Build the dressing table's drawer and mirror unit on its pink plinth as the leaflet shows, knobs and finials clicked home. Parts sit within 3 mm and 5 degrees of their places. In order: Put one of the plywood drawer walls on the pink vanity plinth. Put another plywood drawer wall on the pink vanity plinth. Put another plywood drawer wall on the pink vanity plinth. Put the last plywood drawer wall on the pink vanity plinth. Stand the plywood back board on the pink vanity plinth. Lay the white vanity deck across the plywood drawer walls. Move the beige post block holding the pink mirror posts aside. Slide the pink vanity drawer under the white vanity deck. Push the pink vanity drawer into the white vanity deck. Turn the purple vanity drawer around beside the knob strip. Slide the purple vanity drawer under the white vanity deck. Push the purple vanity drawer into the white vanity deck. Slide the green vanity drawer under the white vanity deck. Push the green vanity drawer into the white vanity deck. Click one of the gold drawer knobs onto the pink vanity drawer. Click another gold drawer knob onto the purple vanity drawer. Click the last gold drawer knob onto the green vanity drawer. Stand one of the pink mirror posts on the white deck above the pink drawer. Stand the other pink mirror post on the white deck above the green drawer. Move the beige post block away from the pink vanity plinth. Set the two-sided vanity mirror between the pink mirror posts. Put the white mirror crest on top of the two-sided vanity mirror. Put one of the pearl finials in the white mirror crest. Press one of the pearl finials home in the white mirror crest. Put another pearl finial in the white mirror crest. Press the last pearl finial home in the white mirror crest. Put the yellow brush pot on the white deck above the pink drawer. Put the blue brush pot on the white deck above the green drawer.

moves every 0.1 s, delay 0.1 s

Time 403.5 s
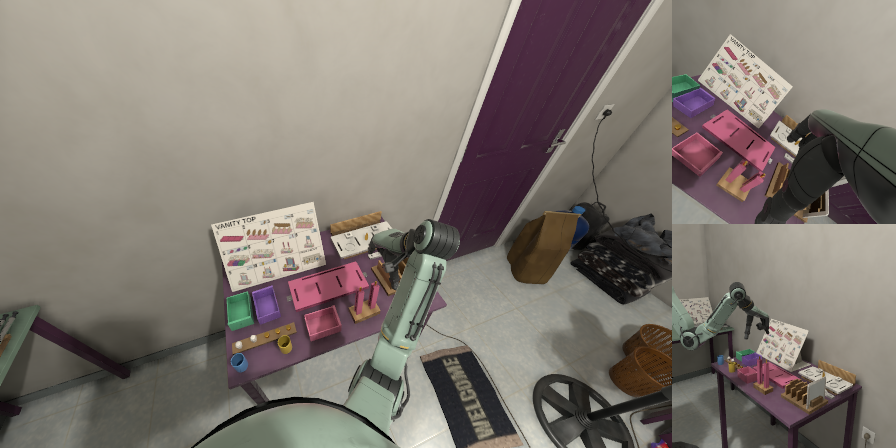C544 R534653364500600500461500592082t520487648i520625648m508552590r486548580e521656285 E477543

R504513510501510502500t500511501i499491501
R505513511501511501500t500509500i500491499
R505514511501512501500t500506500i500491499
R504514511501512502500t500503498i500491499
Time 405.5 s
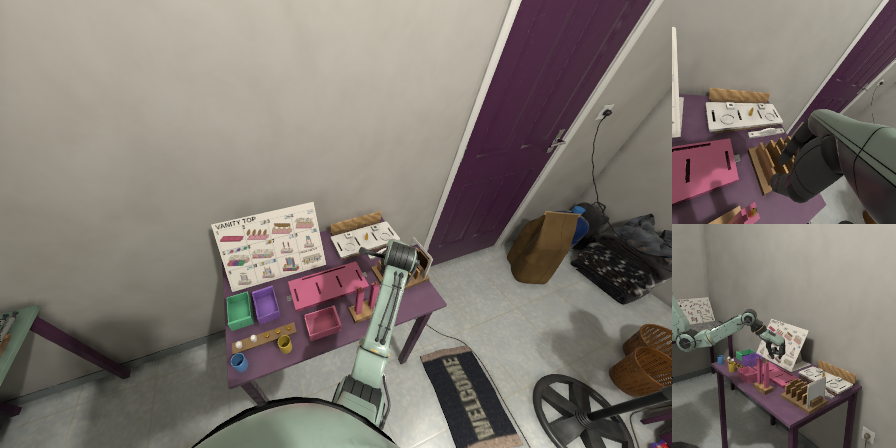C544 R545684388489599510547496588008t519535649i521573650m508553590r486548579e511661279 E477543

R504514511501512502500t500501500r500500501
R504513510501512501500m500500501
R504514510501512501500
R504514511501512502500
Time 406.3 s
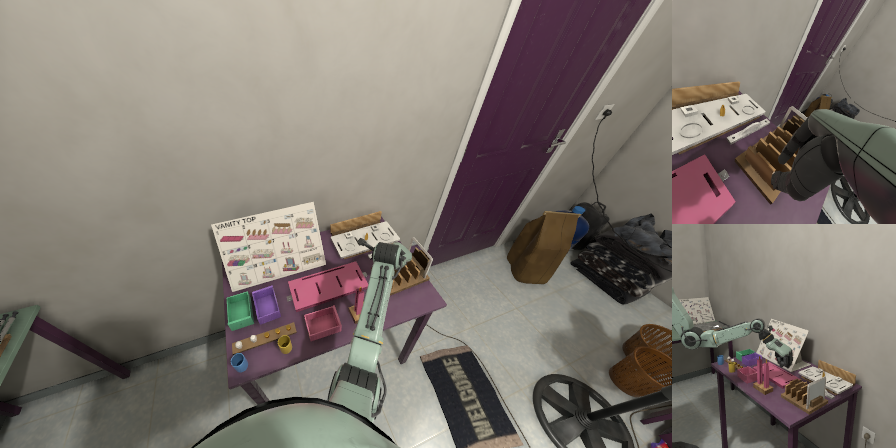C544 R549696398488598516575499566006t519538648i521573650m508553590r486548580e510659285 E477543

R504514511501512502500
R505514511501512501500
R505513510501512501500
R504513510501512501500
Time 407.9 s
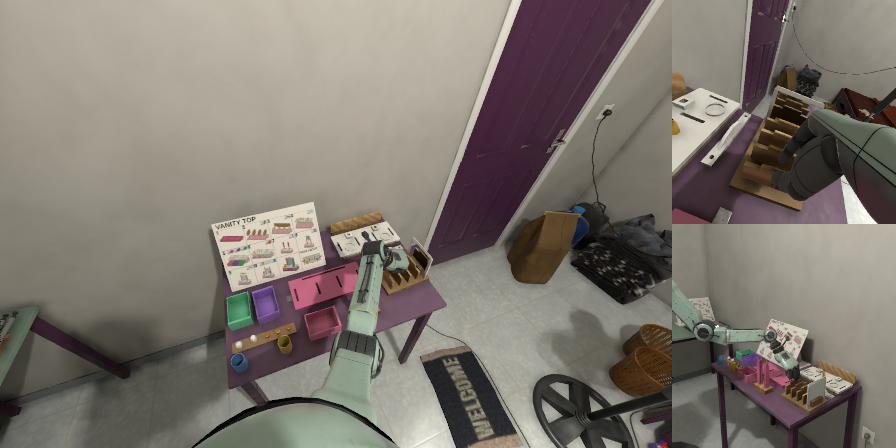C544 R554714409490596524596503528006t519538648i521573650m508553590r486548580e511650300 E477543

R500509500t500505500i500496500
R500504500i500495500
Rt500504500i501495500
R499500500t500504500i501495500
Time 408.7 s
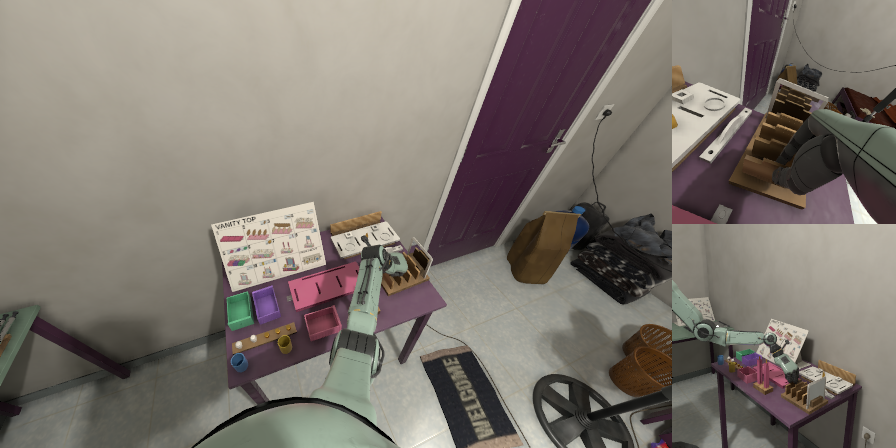C544 R554718409490596524596503528000t519543649i522567651m508553590r486548580e511649300 E477543

Rm500500496r500500496
Ri501491497m500500496r500500497
R500498500t501509497m500500496r500500497
R500491500m500500496r500500497
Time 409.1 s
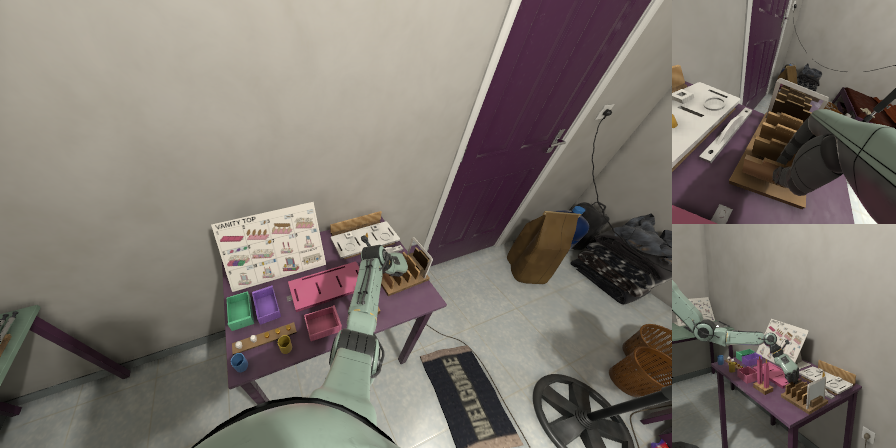C544 R554719409490596524596503528000t519544648i522567650m508553585r486549575e511649300 E477543

R499483499m500500496r500501497
R493475498500500499500m500500496r500501497
R484473497
R468483493m500501497r500501497
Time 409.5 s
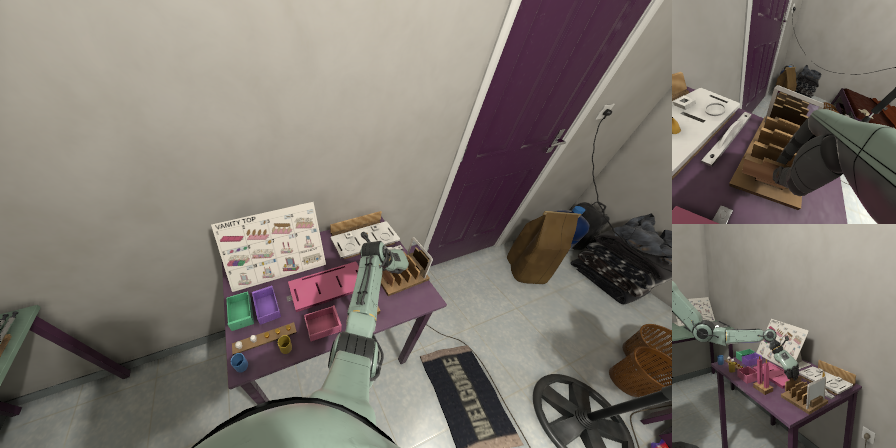C544 R552712408490596524596503528000t519545648i522567650m508553579r486550571e509651298 E477543

R452496490500501499500
R445503489
R444504489500501499500m500500499r500501499
R445504488
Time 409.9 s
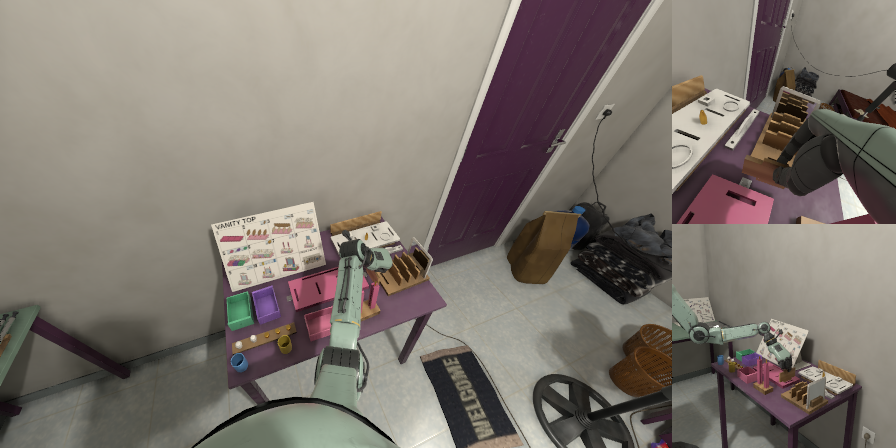C544 R534708405492596525596501527000t519545648i522567650m508554577r486550568e501656292 E477543

R445504488500501500500
R444504488500501500500
R444505488500501499500
R444505488
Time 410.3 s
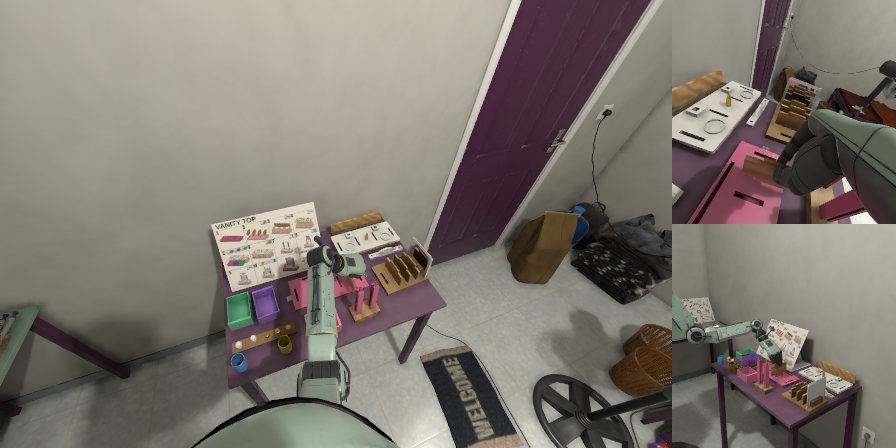C544 R510709399493596526597500525000t519545648i522567650m508554576r486551568e492659287 E477543

R445505488499501500500
R445504488499501500500
R445503489500501499500
R446504489
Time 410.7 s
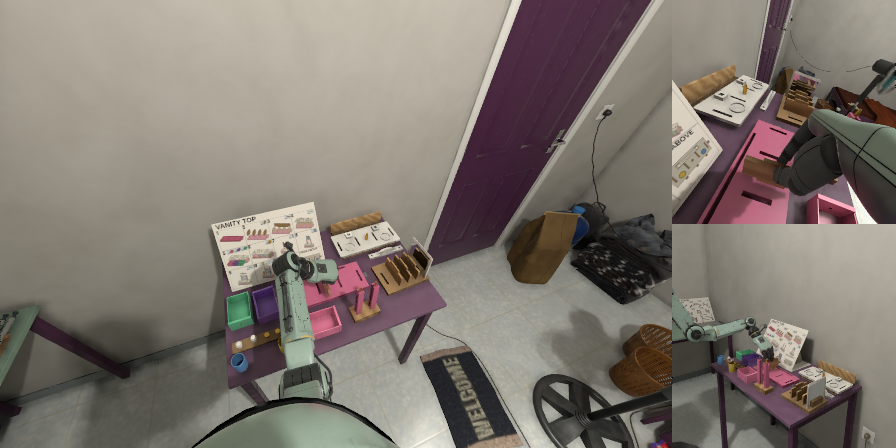C544 R485711394495596526597498523000t519545648i522567650m508554576r486551568e483659285 E477543

R449504489500501500500
R458502491
R470501494
R485501497499500500500
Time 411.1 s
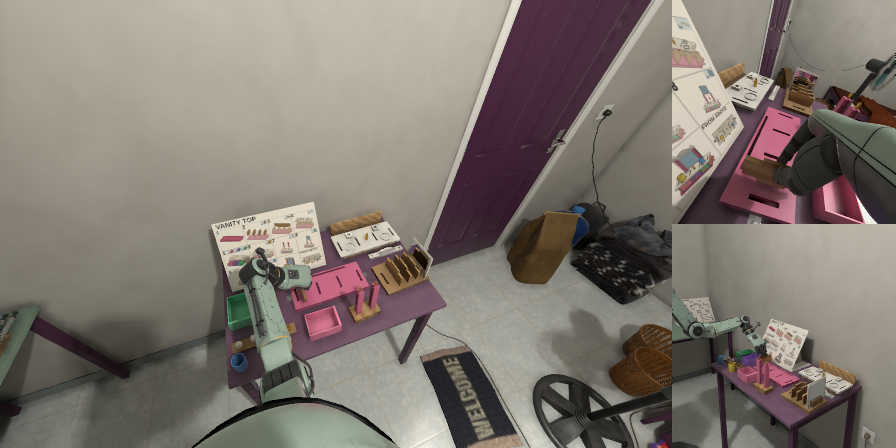C544 R464712389497596527598497522000t519545648i522567650m508554576r486551568e474657285 E477543

hold
R500500500
hold
R500500500500500501500
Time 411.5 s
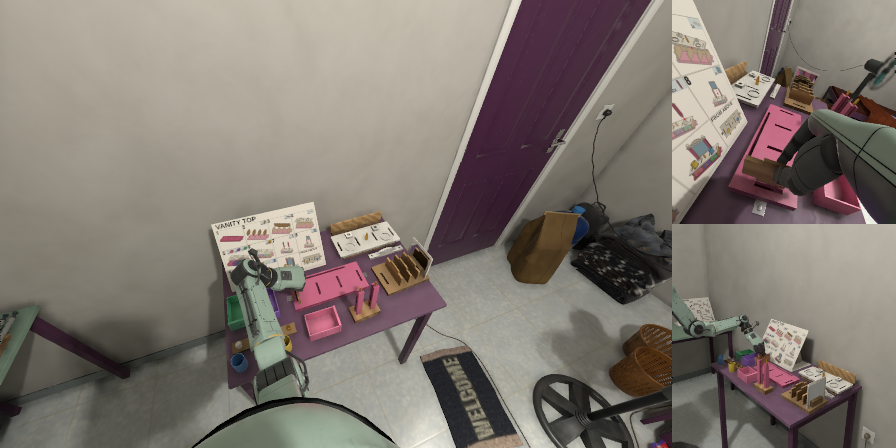C544 R460713388497596526598497522000t519545648i522567650m508554576r486551568e472656286 E477543

R500501499500499503500
R500502498499499504500
R500503498
R500504500500500501500
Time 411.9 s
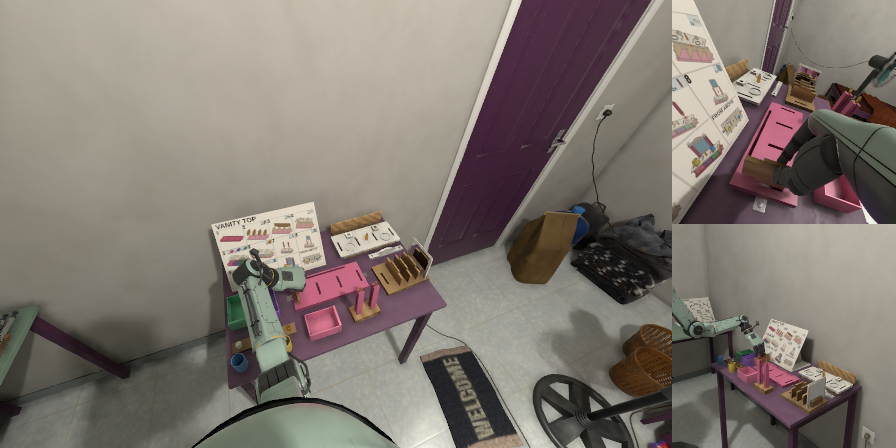C544 R460713388494596526597500523000t519545648i522567650m508554576r486551568e473657285 E477543

R500506500
R500506500
R500509500
R500510500
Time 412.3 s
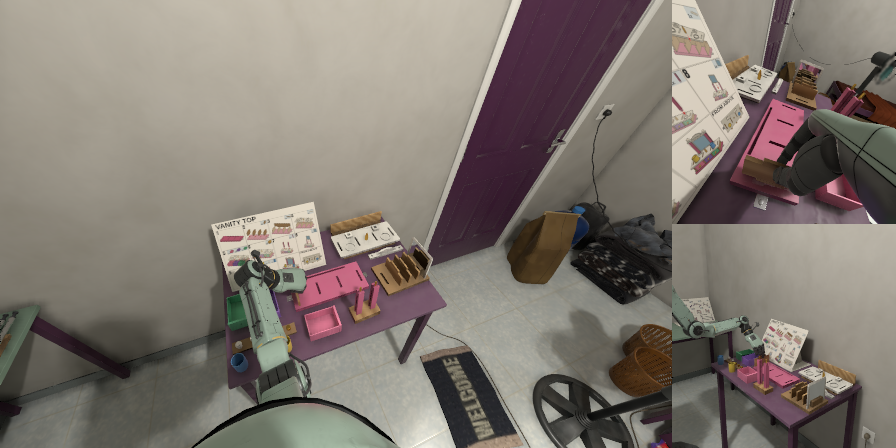C544 R460716388493596526597501522000t519545648i522567650m508554576r486551568e473657285 E477543

R500507500
hold
hold
Rt501504499i501495499
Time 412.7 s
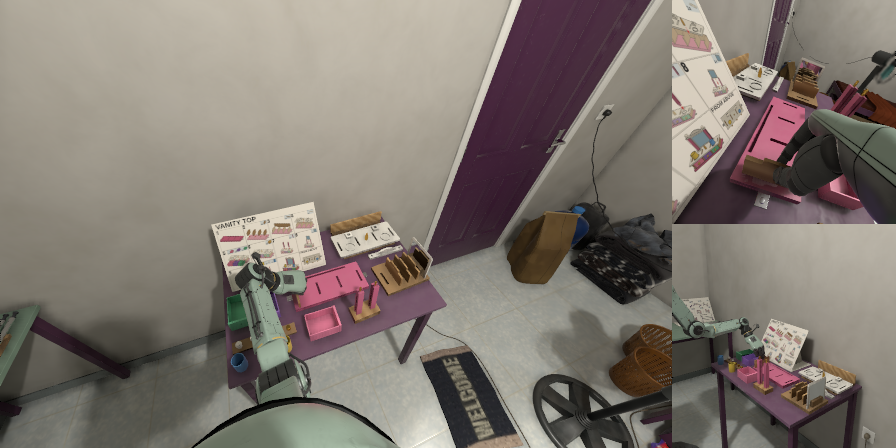C544 R460718388493596526597501523000t519545648i522567650m508554576r486551568e473657286 E477543

Rt499500500i500499500
Rt500499500i500501500
hold
Rt501499500i500501500
Ri500501500
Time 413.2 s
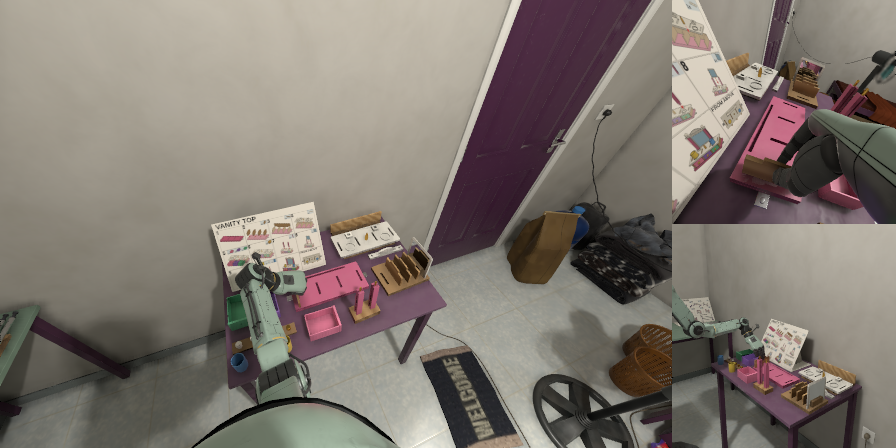C544 R460719388493596526597501523000t519543648i522568650m508554576r486551568e473657285 E477543

Rt500495500i499506500m500500501r500500501
Rt500494500i499507500m500500502r500498505
Rm500499508r500499506
Rt500498500m500499506r500499507
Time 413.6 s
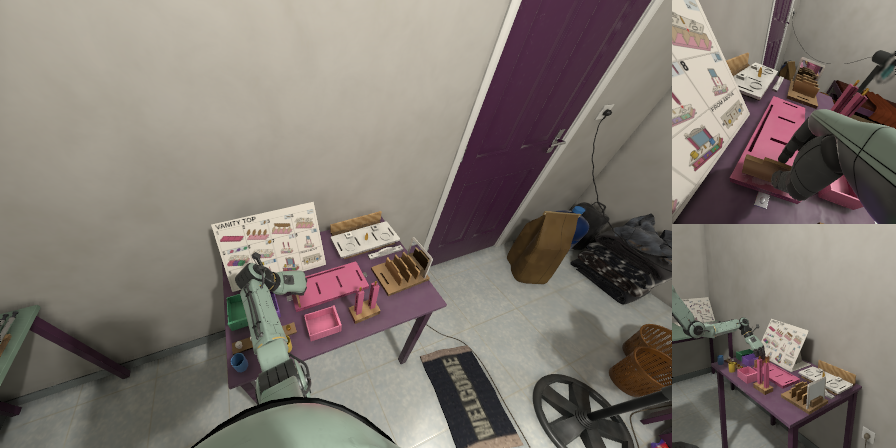C544 R460719388493596526597501523007t519538648i521574650m508554578r486550571e473657286 E477543

Rm500497506r500499506
Rm500498505r500499505
R500494500m500499504r500499503
R500483500
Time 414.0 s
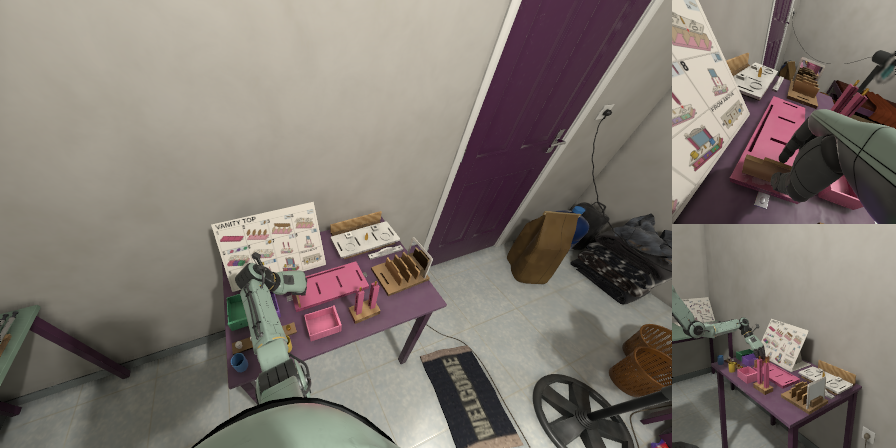C544 R460718388493596526597501523007t519537648i521576650m508550586r486549578e473657286 E477543

R506474499i500498500m500502503
R516470498499500499500t501504499i501494498m500502501r500500499
R530477497498500499500t500501500i500499500m500501502r500500501
R544490495497500498500t500501500i500498500r500500501
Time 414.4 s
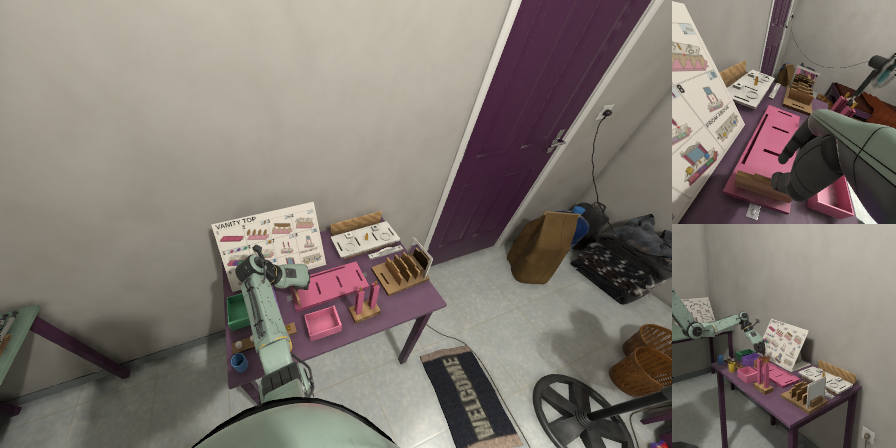C544 R465707388493597525597501523005t520538648i521572649m508552589r486548579e475658284 E477543

R552500494497499498500t500504499i500496499m500500498r500500499
R551505495498499498500t500500501i500501500m500501500r501500500
R540510496498500498500t500499501m500500501r500500501
R522518497r500500501
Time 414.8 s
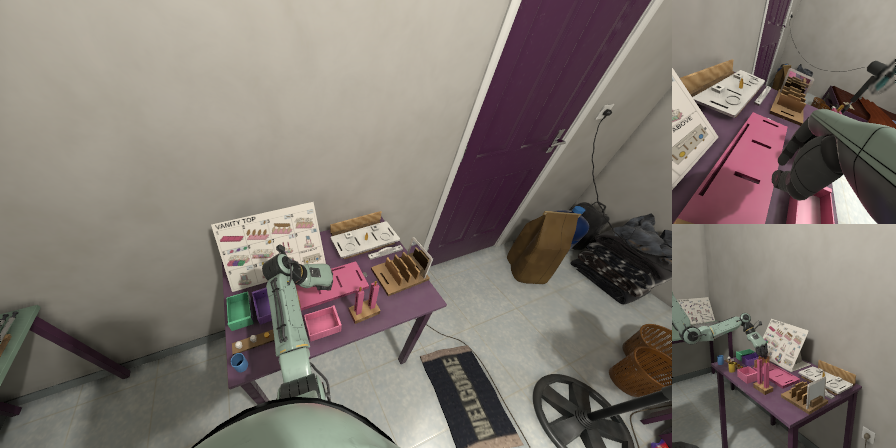C544 R486707385495598521597500524004t520540648i521572650m508553589r487548579e483661280 E477543

R508518499
R502510500500500499500
hold
hold
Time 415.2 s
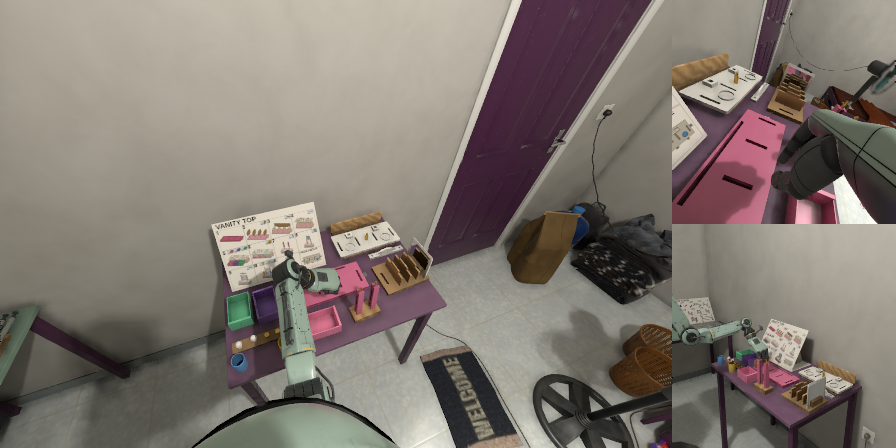C544 R490713384496598520597499524006t519538649i521574650m508552590r487548580e485662278 E477543

hold
B503500500
B512500500
B525500500
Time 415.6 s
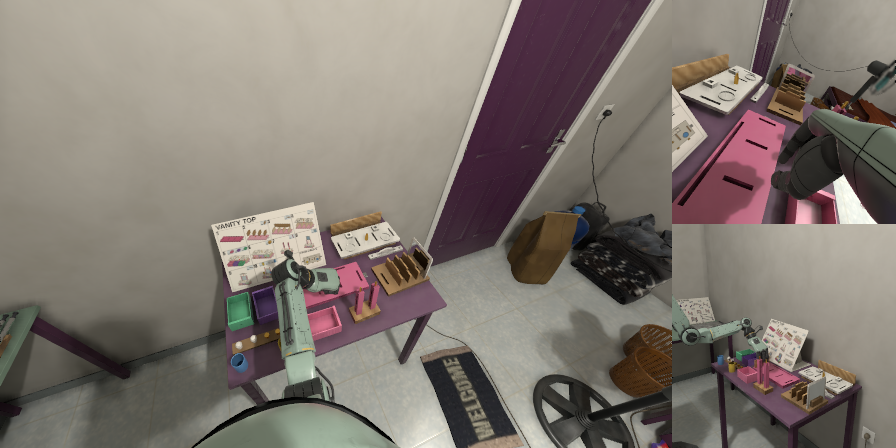C544 R490713385496598520597499524006t519538649i521574650m508552590r487548580e485662279 E477544

B537500500
B546500500
B551500500
B552500500
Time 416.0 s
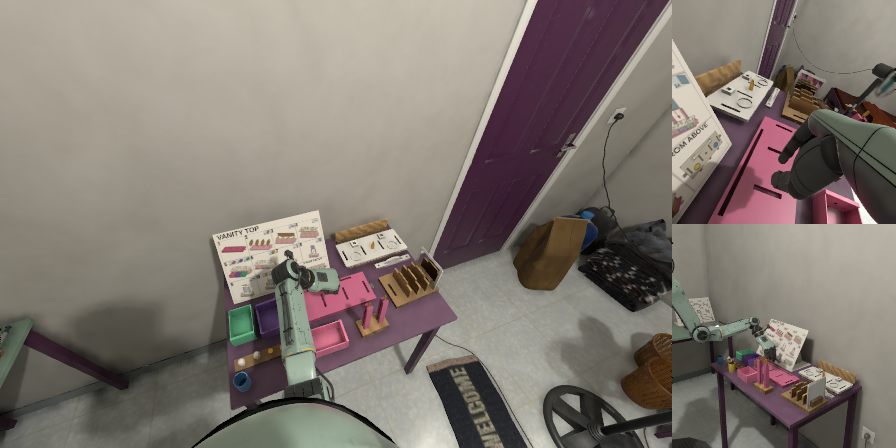C544 R490713384496598520597499524006t519538649i521574650m508552590r487548580e486662276 E477543

B550500499
B544500499
B535500500
B523500500
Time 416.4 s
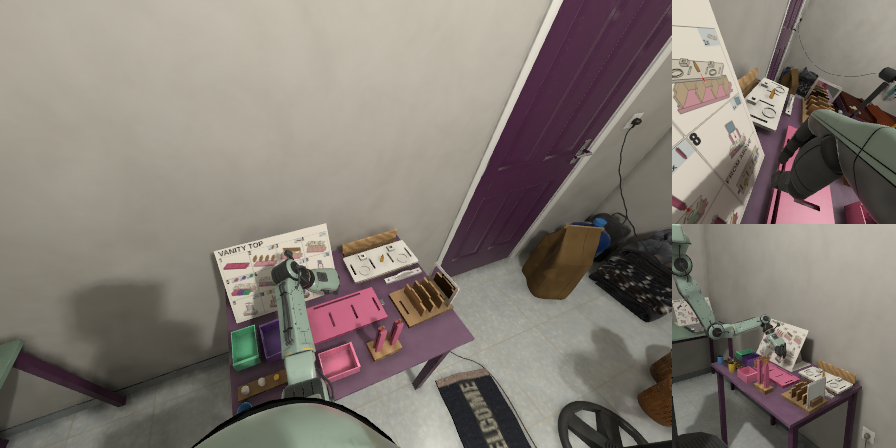C544 R490713384497598520597499524006t519538649i521574650m508552590r487548580e486662276 E477543

B510500500
hold
hold
hold
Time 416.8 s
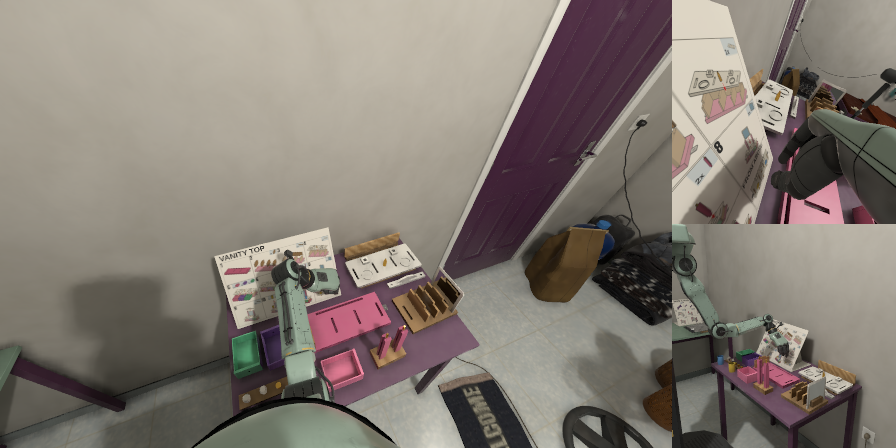C544 R490713385497598520597499524006t519538649i521574650m508552590r487548580e485662279 E477543

R499501501
hold
hold
hold
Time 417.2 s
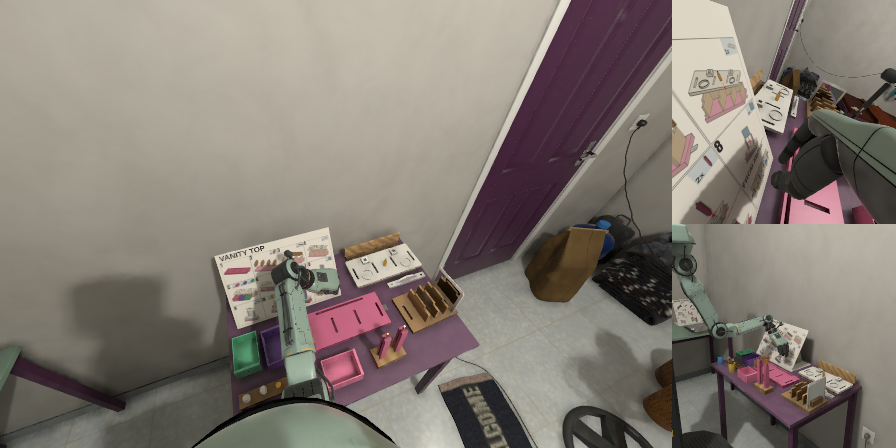C544 R490713384497598520597499524006t519538649i521574650m508552590r487548580e485662278 E477543

R505487499
R512478499
R528484497498500499500
R544494495497500498500
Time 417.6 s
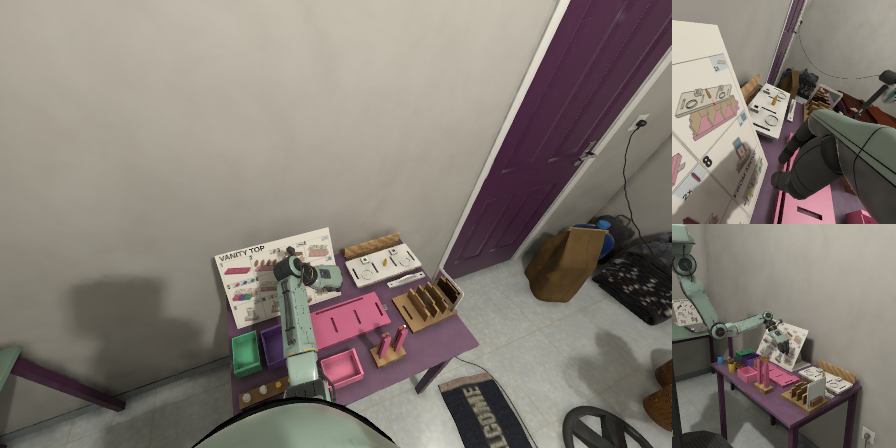C544 R494707384497598520597498524006t519538649i521574650m508552590r487548580e486662278 E477543

R552499494497500498500
R553502494497499498500
R553504494498499497500
R553504494498500497500
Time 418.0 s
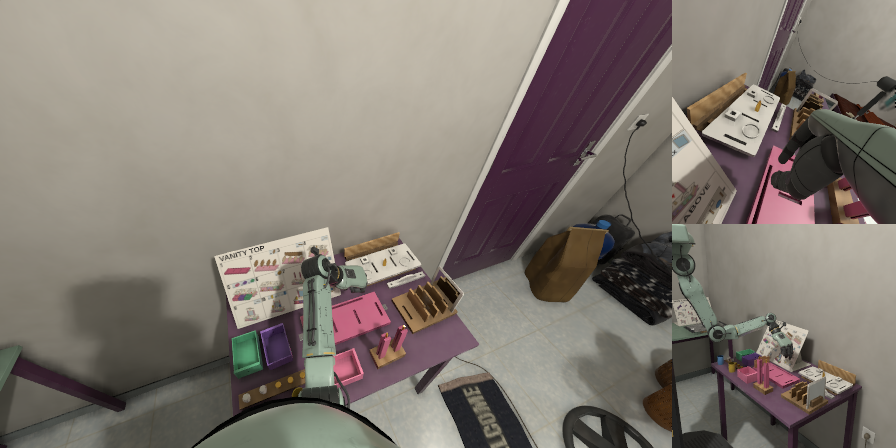C544 R517707381499599515597497525006t520538649i521574650m508552590r487548580e492664276 E477543

R553503494497500497500
R553503494497500497500
R553503494498500497500
R553503494498500497500
